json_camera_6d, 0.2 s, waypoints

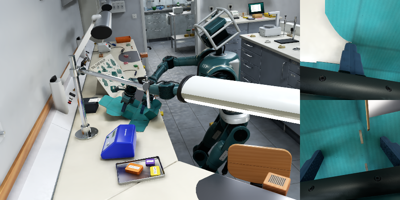R -45 58 1989, -27 86 44, 19 -40 90, 110. L -174 66 1853, -34 82 46, 27 -38 89, 0. Base. Camera 1715, -8 -92 -39
{"right": {"position": [-0.045, 0.058, 1.989], "rotation": [-0.943, -0.327, 0.055, 0.190, -0.398, 0.898], "gripper": 0.110}, "left": {"position": [-0.174, 0.066, 1.853], "rotation": [-0.901, -0.426, 0.087, 0.266, -0.382, 0.885], "gripper": 0.000}, "base": [0.000, 0.000, 0.000]}

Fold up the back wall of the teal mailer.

{"right": {"position": [-0.044, 0.070, 1.994], "rotation": [-0.943, -0.325, 0.077, 0.209, -0.393, 0.895], "gripper": 0.110}, "left": {"position": [-0.154, 0.065, 1.848], "rotation": [-0.886, -0.458, 0.069, 0.266, -0.381, 0.886], "gripper": 0.000}, "base": [0.000, 0.000, 0.000]}
